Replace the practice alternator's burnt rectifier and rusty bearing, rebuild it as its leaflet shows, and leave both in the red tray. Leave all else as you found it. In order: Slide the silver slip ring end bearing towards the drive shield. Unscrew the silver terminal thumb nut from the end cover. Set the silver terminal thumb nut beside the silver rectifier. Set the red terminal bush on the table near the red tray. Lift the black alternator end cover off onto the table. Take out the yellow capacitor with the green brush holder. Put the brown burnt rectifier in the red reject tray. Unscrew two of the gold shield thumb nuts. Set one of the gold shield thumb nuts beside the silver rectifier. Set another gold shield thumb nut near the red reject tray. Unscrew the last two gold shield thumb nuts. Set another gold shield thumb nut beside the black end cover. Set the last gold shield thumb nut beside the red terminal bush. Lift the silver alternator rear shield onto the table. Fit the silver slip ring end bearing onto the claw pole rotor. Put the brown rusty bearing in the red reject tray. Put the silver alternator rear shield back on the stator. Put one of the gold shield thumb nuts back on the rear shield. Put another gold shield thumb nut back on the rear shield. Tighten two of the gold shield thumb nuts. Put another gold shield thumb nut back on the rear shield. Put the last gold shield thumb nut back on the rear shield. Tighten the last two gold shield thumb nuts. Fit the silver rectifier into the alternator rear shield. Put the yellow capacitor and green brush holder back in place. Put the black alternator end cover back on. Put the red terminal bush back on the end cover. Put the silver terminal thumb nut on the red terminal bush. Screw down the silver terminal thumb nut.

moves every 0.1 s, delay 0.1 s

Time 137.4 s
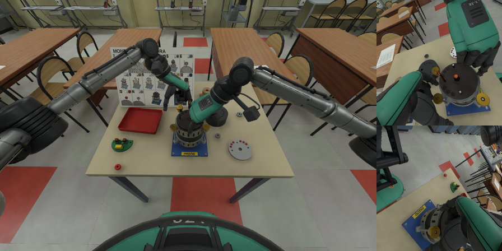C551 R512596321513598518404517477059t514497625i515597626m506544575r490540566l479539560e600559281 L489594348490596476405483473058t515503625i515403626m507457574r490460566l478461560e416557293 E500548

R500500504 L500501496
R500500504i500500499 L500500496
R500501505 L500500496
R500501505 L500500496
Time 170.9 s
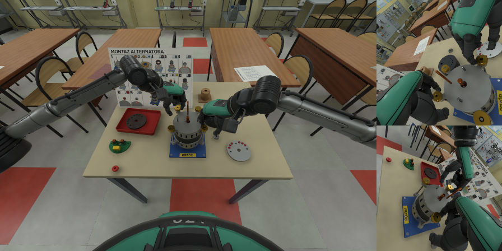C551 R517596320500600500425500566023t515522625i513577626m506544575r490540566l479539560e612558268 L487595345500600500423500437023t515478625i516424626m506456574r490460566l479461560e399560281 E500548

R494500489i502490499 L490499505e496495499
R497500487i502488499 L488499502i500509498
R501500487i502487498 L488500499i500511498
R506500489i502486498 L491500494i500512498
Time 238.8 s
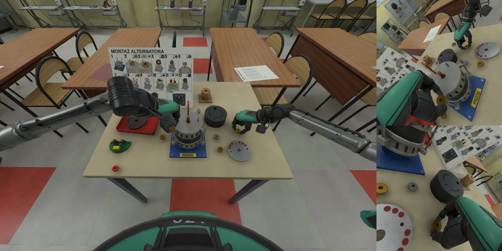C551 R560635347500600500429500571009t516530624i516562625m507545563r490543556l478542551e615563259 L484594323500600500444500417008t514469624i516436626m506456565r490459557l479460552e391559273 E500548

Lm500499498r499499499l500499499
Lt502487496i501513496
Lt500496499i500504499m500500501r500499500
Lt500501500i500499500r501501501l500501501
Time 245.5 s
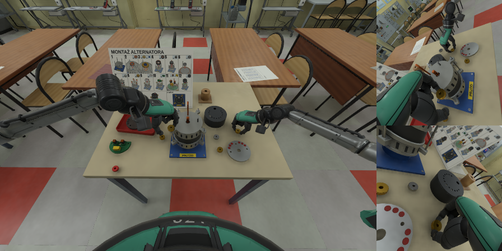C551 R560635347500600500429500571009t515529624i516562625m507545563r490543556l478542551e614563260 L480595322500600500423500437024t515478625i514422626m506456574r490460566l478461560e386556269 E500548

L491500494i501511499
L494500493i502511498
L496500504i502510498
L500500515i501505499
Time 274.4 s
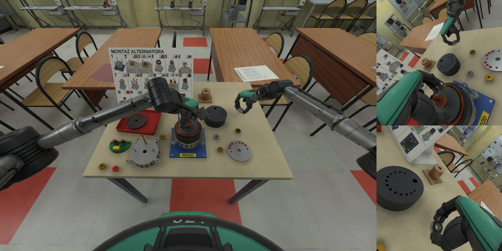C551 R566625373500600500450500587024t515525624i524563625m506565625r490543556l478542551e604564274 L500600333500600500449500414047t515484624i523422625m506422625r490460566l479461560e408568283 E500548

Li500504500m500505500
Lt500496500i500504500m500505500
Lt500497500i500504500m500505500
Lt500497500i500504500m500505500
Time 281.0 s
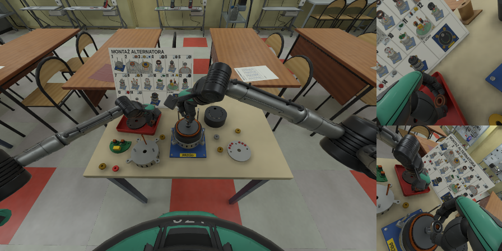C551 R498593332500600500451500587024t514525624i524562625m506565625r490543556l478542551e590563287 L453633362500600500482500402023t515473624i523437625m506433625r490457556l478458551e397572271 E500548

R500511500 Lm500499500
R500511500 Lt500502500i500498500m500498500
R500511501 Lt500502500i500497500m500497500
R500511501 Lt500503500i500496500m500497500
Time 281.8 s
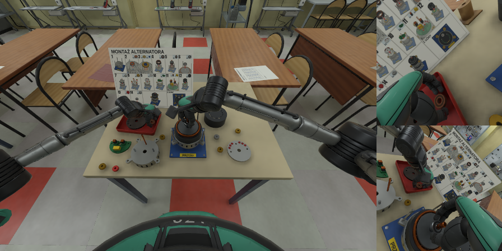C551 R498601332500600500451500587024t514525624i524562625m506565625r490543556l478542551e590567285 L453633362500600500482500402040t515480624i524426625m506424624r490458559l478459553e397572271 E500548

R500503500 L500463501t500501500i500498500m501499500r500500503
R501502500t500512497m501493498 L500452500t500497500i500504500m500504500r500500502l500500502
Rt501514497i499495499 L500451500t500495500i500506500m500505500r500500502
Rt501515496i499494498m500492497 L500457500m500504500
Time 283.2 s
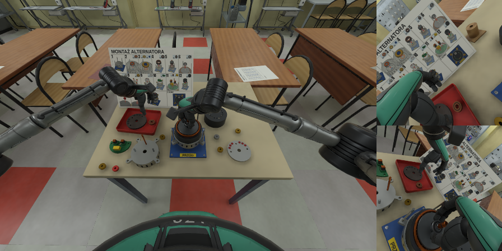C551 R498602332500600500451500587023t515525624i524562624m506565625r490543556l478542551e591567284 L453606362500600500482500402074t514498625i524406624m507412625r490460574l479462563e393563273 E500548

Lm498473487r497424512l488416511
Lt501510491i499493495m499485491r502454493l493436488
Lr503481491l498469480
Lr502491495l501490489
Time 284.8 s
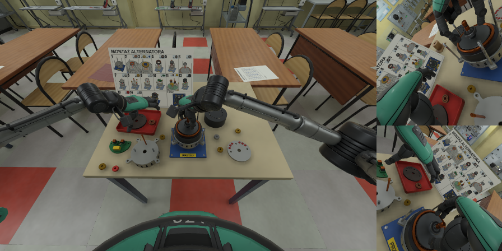C551 R498598332500600500451500587047t515515624i524576625m506578625r490541562l478540556e591566285 L453606341492599514434505425096t515526615i521379614m504378615r488377611l472382592e380556258 E500548

R521471500500495500500r500500502 L501500477502517503500t500502499
R537485500500491500500 L501499478503517502500t500501500i500499500
R548496499500489500500r500500502l501500501 L501499477503517502500
R551500499500488500500r500499501 L501500477503517503500
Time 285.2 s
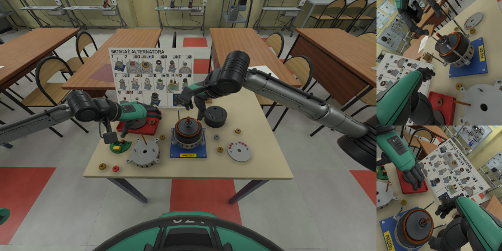C551 R507587332500600500444500583047t515516624i524578625m506578625r490541565l478540558e599559282 L454606331492598520417505445096t515529613i521377613m504377615r488377611l471382592e377551251 E500548

R551500499499488500500 L500500477503517504500
R551500500499488500500l500499501 L499500478503517503500
R550500500500488500500 L499502480503516503500
R550501499500488500500 L500505482502514503500
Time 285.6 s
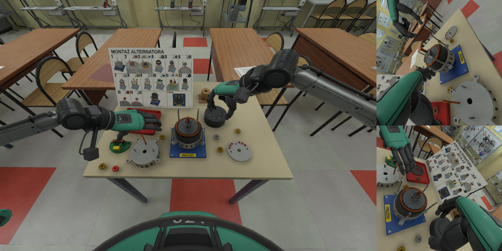C551 R529587332500600500430500571047t515516624i524578625m506578625r490540566l479540559e615554267 L454606322494596527405503468096t515529613i521378613m504377615r488377611l471382592e374546246 E500548

R546501499500489500500 L500513486501510502500
R538500500500491500500 L501523492
R525500500499494500500 L500522497500501500500
R511500501 L499511500
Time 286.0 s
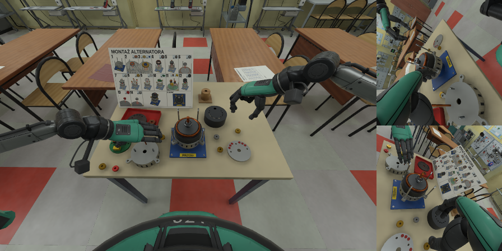C551 R549587332499600501419499559047t515516624i524578625m506578625r490540566l479539559e622547254 L454611316495595531401500483096t515529613i521378613m504377615r488377611l471382592e373545244 E500548

L499503500
R500500500500500499500 L500500500
hold
hold
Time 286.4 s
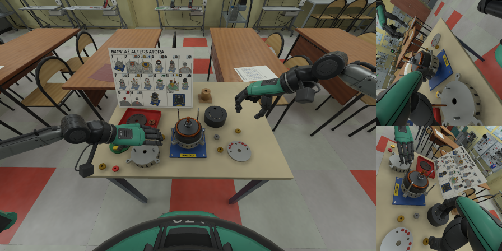C551 R552587332500600500418500557047t515516624i524578625m506578625r490540566l479539559e623546253 L454615316495595531401500483096t515529613i521378613m504377615r488377611l471382592e373546244 E500548

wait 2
Rt500497501i499504501m499495498
Rt500489501i496513501m499479487
Rt500480500i494522500m499468468
Rt501477498i494523497m500473458
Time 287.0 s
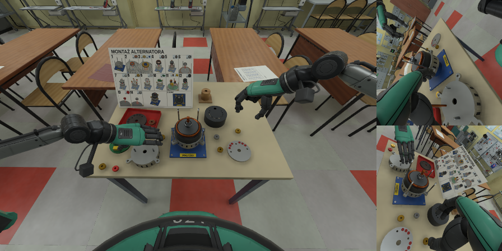C551 R552588332500600500418500557050t515512625i523583626m506570622r490540566l479539559e623546253 L454614316495595531401500483096t515529613i521378613m504377615r488377611l471382592e373546244 E500548

Rt501482498i495515497m501486467
Rm501499483
Rt500497499m501499492
Rm500500495
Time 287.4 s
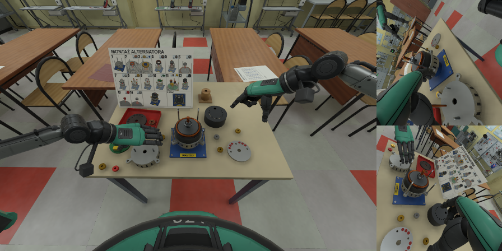C551 R552588332500600500418500557072t515488623i516606624m506544579r490540566l479539559e623546253 L454614316495595531401500483096t515529613i521378613m504377615r488377611l471382592e373546244 E500548

hold
L500502500
L500512499
L499522499
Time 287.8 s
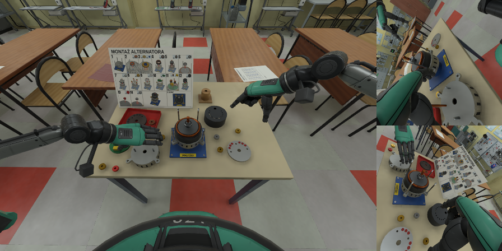C551 R552588332500600500418500557072t515488623i516606624m506544574r490540566l479539559e623546253 L454615316495595531401500483096t515529613i521378613m504377615r488377611l471382592e373546244 E500548

L499523500
L500520500
L500518499500499500500
L500517499
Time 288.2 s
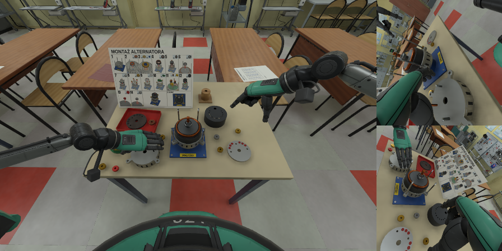C551 R552588332500600500418500557072t515488623i516606624m506544574r490540566l479539559e623546253 L453624316495595530401500483096t515529613i521378613m504377615r488377611l471382592e374550245 E500548

L500517500e502505504
L500515500
L500509500
hold
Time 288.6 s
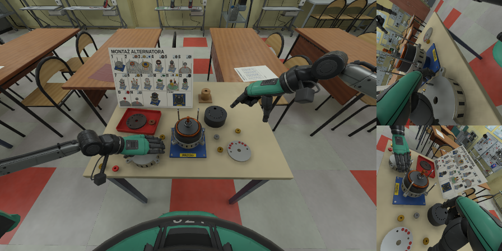C551 R552587332500600500418500557072t515488623i516606624m506544574r490540566l479539559e623546253 L453631316495595530402500482096t515529613i521378613m504377615r488377611l471382592e375553246 E500548

L500500500
hold
Lt500497501i500503502m500503502r500503502l500503503
Lt500495503i500505504m500505504r500505504l500505505
Lt500495504i500505504r500505504l500505505
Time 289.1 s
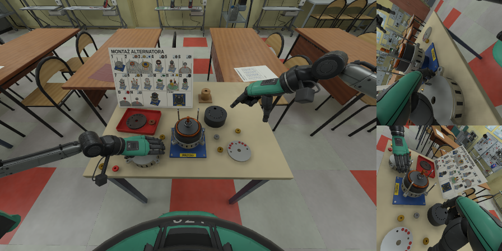C551 R552587332500600500418500557072t515488623i516606624m506544574r490540566l479539559e623546253 L453632316495595530402500482096t515527614i521379614m504378615r488378612l471384593e375553247 E500548

Lt500495503i500505504m500505504r500505504l500505504
Lt500497502i500506504m500505504r500506504l500505504
Li500507504m500506503r500506504l500506504
Lt500499501i500508504m500506503r500506503l500508505
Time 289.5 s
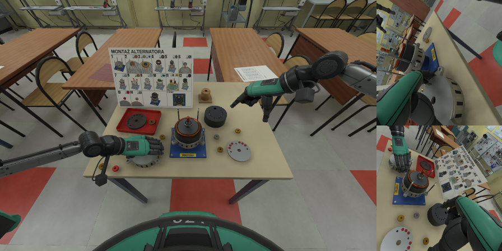C551 R552587332500600500418500557072t515488623i516606624m506544574r490540566l479539559e623546253 L453632316495595530402500482096t515522618i521385620m504385621r488385617l472391599e375553247 E500548

Lt500497502i500502501m500506503r500506503l500506504
Lt500496502r500506503l500503502
Lt500495502m500505502r500505502
Lt500499500m500505501r500505501l501503502
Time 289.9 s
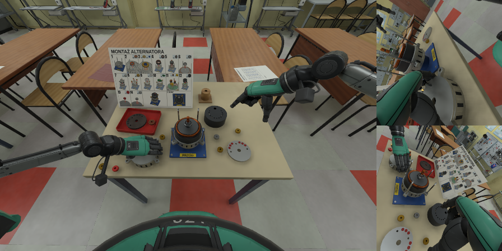C551 R552587332500600500418500557072t515488623i516606624m506544574r490540566l479539559e623546253 L453632316495595530402500482096t515519619i521388621m504391624r488392621l472398604e375553247 E500548

Lt500494502i500505502m500501500r500502500l500499500
Lt500486504i500510504m500504501r500502500
Lt500475505i500514504m500507501r500503501l500498499
Lt500474505i499515504m500509501r500505501
L501497500t500477504m500510501
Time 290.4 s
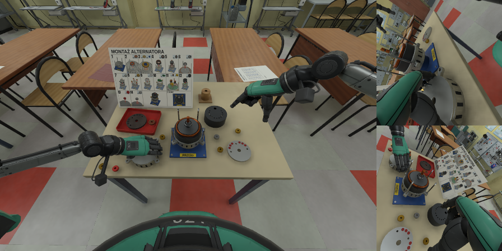C551 R552587332500600500418500557072t515488623i516606624m506544574r490540566l479539559e623546253 L453632316494595530402500482096t515515621i522389622m504391624r488394621l472399604e375553247 E500548

L501493500
L501487501t498478503r501506501
L500482501t496478503
L500478500
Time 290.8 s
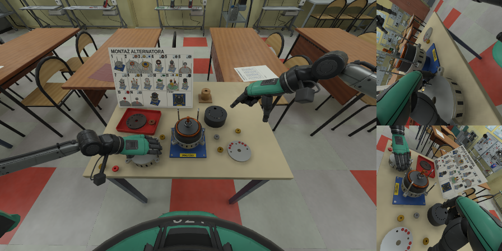C551 R552587332500600500418500557072t515488623i516606624m506544574r490540566l479539559e623546253 L453630315494595530402500482096t518513622i521390621m504391624r487394621l472397603e375552246 E500548

L501479499t494480503m501512502r501507502
L500487500
L500495500
L500498500
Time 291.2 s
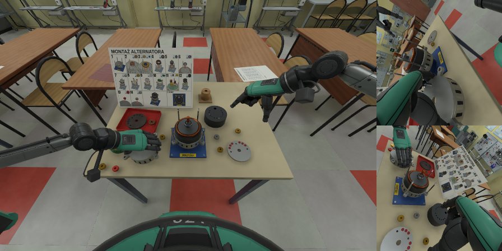C551 R552587332500600500418500557072t515488623i516606624m506544574r490540566l479539559e623546253 L453622316495595530402500482096t517513622i522390621m504390624r487394621l472397603e374549245 E500548

Lt494480503
L501496500
L503484500
L505470501
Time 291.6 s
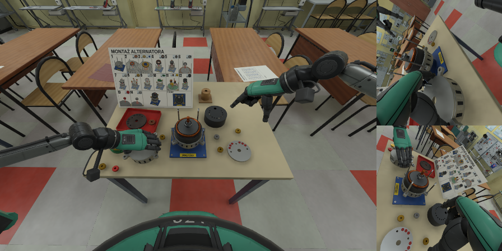C551 R552587332500600500418500557072t515488623i516606624m506544574r490540566l479539559e623546253 L454622316495595530402500482096t516514622i522390621m504390624r487393621l472397603e374549245 E500548

L507458503500501500500t494480503m502513502r502508502
L509450504500501501500
L511446503
L513447504t494481503
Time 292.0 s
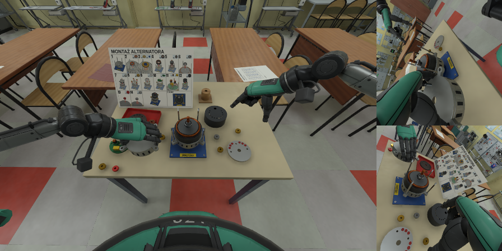C551 R552587332500600500418500557072t515488623i516606624m506544574r490540566l479539559e623546253 L456605317494595530401500483096t515514622i522390621m504390624r488393621l472397603e374545245 E500548

L522455508
L533464512499501501500e515513540
L543478516
L549490518
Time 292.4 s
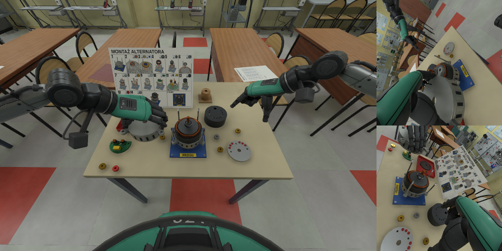C551 R552587332500600500418500557072t515488623i516606624m506544574r490540566l479539559e623546253 L466586320494595530401499484096t514514622i522390622m505390624r488393621l472397603e377547256 E500548

L551496518t497481502i497514504
L551498517
L548502515501500500500
L541507513
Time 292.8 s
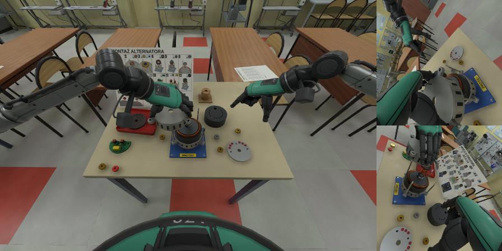C551 R552587332500600500418500557072t515488623i516606624m506544574r490540566l479539559e623546253 L487584328493596529401498484096t515513622i522390621m504390624r488393621l472397603e393555277 E500548

L525517508501501500500
L509524503t495484502i498517505m501514502
L501518500
hold
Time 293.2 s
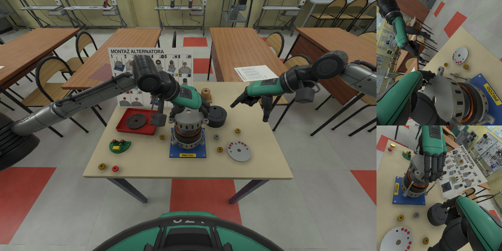C551 R552587332500600500418500557072t515488623i516606624m506544574r490540566l479539559e623546253 L499591332492595529401497485096t516513622i522389621m504389624r488392621l472397603e403560284 E500548

hold
hold
L500504500500500499500
L499509500500500498500
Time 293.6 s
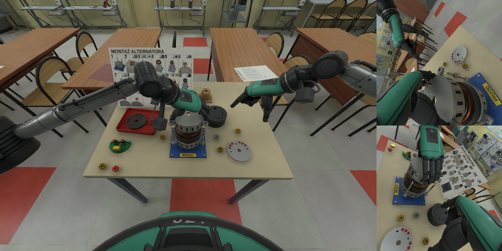C551 R552587332500600500418500557072t515488623i516606624m506544574r490540566l479539559e623546253 L499592332493595529401497485096t515513622i522389621m504389624r488393621l472397603e403561284 E500548

L498509499500501498500
L499506499
L499504500
L500504500
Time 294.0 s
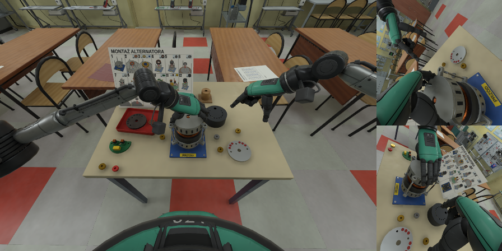C551 R552587332500600500418500557072t515488623i516606624m506544574r490540566l479539559e623546253 L499596332495595529401500486096t515513622i522389621m504389624r488393621l472397603e402562282 E500548

L500503500
L500504499
L500505500t494484502i497516505r502510502
L500504500
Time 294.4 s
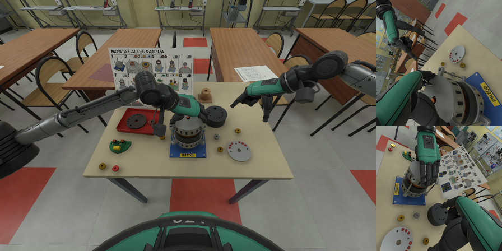C551 R552587332500600500418500557072t515488623i516606624m506544574r490540566l479539559e623546253 L499598332495595530401499485096t516513622i522390621m504390624r487393621l472397603e402563282 E500548

L500501500
L500499500
hold
hold
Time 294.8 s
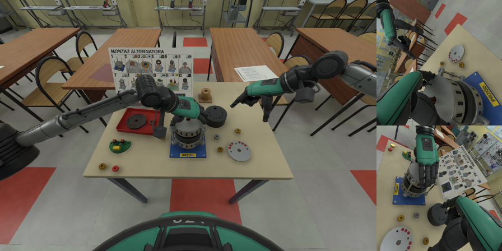C551 R552587332500600500418500557072t515488623i516606624m506544574r490540566l479539559e623546253 L499600332495595529401499485096t516514622i521390622m504390624r487393622l472397603e402564281 E500548

hold
L500502500500500500500
L500506499499500501500
L500506499
L500504499
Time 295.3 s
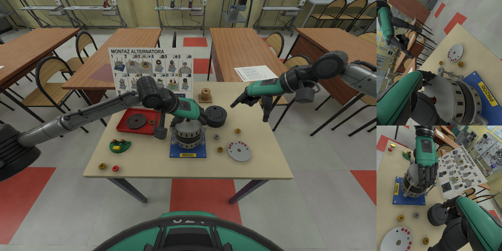C551 R552587332500600500418500557072t515488623i516606624m506544574r490540566l479539559e623546253 L499602332494596528401498485096t516514622i521390622m504390624r487394622l472397603e402564281 E500548

L500503499
L500502499t493483502r503510502
hold
L500501500
hold
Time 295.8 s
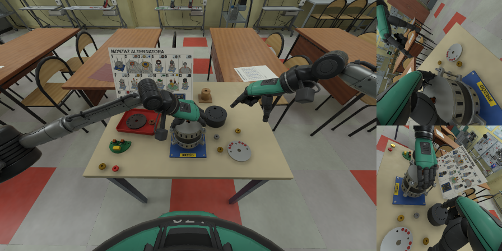C551 R552587332500600500418500557072t515488623i516606624m506544574r490540566l479539559e623546253 L499603332494596528401498485096t515514622i521390622m504390624r488393621l472397603e402565281 E500548

L500500500
L500501500t496487502i498512503m501510501r502508502
Lt499496501i499504502m500503501r501503501
Lt500501500i500499500m500499500r500499500
Lt500501500i500499499m500499499r500499499l500499499
Lt500501500i500500499m500498498r500498499l500498499
Li500498498m500497498r500497498l500497498
Lt501502499i500494496m500495496r500495497l500493496
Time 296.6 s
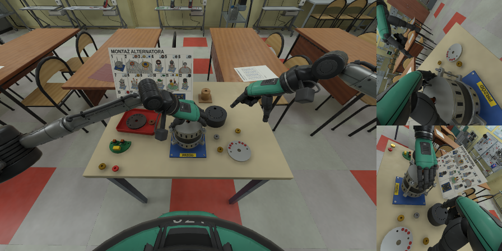C551 R552587332500600500418500557072t515488623i516606624m506544574r490540566l479539559e623546253 L499603332494596528401498485096t514518621i521388621m504388623r488392621l472398604e402565281 E500548

Lt501509494i500490493m500491494r500490494l500489492
Lt503514490i500486490m500488490r500490493l499486489
Lt500511492i500491493m500492494r500490493l499489491
Lt499504497i500497498m500498498l499493494
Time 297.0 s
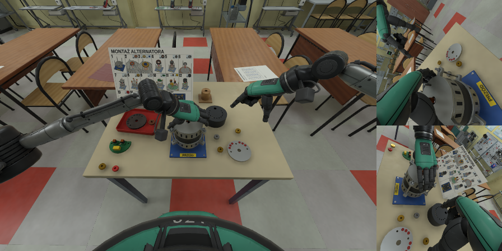C551 R552587332500600500418500557072t515488623i516606624m506544574r490540566l479539559e623546253 L499604332494596528401498485096t516526616i521378613m504379617r487382615l472388597e402565281 E500548

Lt499499500i500502502r500497498l499496496
L500500500i500504503
Ll500499499
L500498500
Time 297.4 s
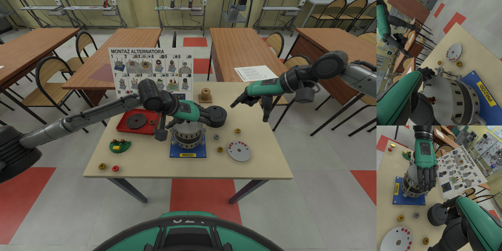C551 R552587332500600500418500557072t515488623i516606624m506544574r490540566l479539559e623546253 L499604332494596529401498485096t515530613i521376612m504377615r487377611l471382591e402565281 E500548

L500486500
L500471500
L500459500e500482509
L499452500e500479511
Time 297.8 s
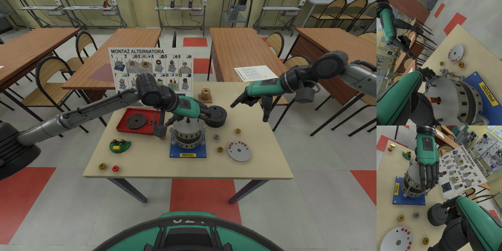C551 R552587332500600500418500557072t515488623i516606624m506544574r490540566l479539559e623546253 L499598332494596529401499485096t516530613i521377613m504377615r487377611l471381590e402563282 E500548

L496450500500499500500e500479509
L490454501499498500500
L474470502496494499500
L458489502493489497500
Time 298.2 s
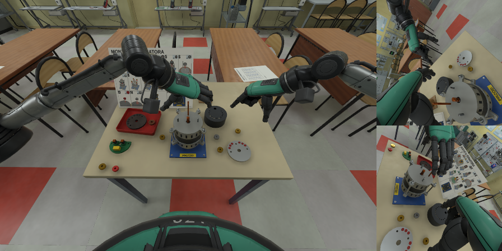C551 R552588332500600500418500557072t515488623i516606624m506544574r490540566l479539559e623546253 L497577332494596529401499484096t516530613i521377613m504377615r487377611l471381590e401554285 E500548

L450498503492487496500
L447501503492487497500
L448504503492487497500
L449508503492488497500
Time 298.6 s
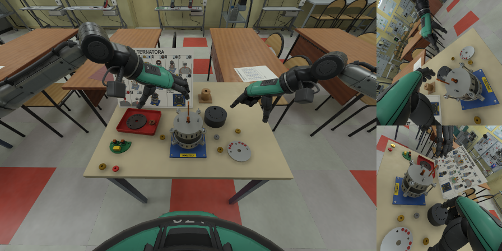C551 R552588332500600500418500557072t515488623i516606624m506544574r490540566l479539559e623546253 L477574333495598517406501467096t516530613i521377613m504377615r487377611l471381590e389552274 E500548

L450512503492488497500
L451515503492488497500
L458515502493489498500
L468512502495492498500
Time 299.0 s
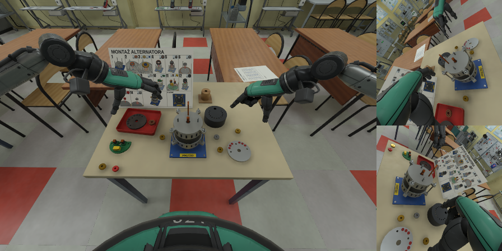C551 R552588332500600500418500557072t515488623i516606624m506544574r490540566l479539559e623546253 L455579333499600505413501450096t516530613i521377613m504377615r487377611l471381590e379549260 E500548

L483507501497495499500
L494503500
hold
hold
